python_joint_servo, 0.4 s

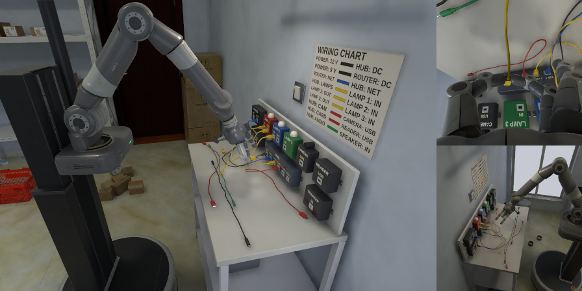R joints 2 31 11 112 -45 16 -43, 678 59 145, 45 -2 -89, 12 99 4, 8, tips 0 -19 158, 30 95 176, 0 12 160, -30 95 176. Torso joints 780. Camera 507 -860 671, 4 89 -45, 100 -4 -1
arm.servo_j([0.033, 0.533, 0.191, 1.963, -0.785, 0.287, -0.746])
arm.gripper.move(0.008)
arm.move_thumb(0.000, -0.019, 0.158)
arm.move_index(0.030, 0.095, 0.176)
arm.move_middle(0.000, 0.012, 0.160)
arm.move_ring(-0.030, 0.095, 0.176)
torso.move(0.780)

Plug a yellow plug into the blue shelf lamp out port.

arm.servo_j([0.257, 0.597, 0.515, 1.851, -0.726, 0.324, -1.097])
arm.gripper.move(0.000)
arm.move_thumb(0.000, -0.003, 0.148)
arm.move_middle(0.000, -0.011, 0.145)
